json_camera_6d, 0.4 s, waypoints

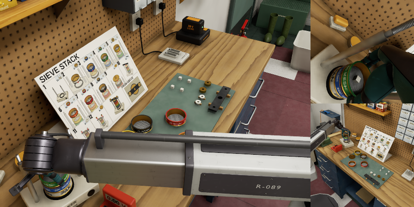R -284 189 830, 19 63 75, -68 -47 57, 72, tips 15 2 122, 24 90 123, 6 89 123, -8 29 64, -17 31 56. Base. Camera 794, 0 -77 -64
{"arm": {"position": [-0.284, 0.189, 0.830], "rotation": [-0.712, 0.617, -0.336, -0.676, -0.472, 0.566], "gripper": 0.072, "thumb": [0.015, 0.002, 0.122], "index": [0.024, 0.090, 0.123], "middle": [0.006, 0.089, 0.123], "ring": [-0.008, 0.029, 0.064], "little": [-0.017, 0.031, 0.056]}, "base": [0.000, 0.000, 0.000]}

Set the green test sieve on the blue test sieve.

{"arm": {"position": [-0.284, 0.191, 0.832], "rotation": [-0.707, 0.621, -0.340, -0.682, -0.469, 0.561], "gripper": 0.074, "thumb": [0.015, 0.001, 0.122], "index": [0.024, 0.091, 0.123], "middle": [0.006, 0.091, 0.123], "ring": [-0.008, 0.029, 0.064], "little": [-0.017, 0.031, 0.058]}, "base": [0.000, 0.000, 0.000]}
